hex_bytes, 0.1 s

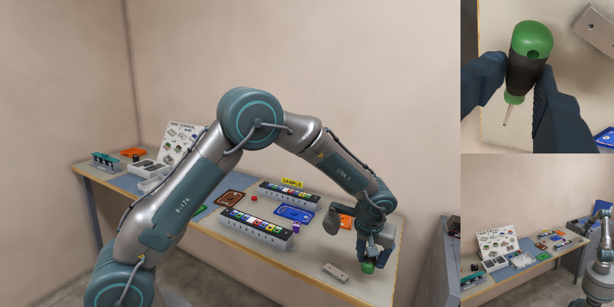R 389 525 606, 20 94 27, -81 0 58, 32. Base. Camera 597, 0 32 95, 100 0 0

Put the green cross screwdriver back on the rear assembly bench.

80D8028167F27F5805FFF800800800
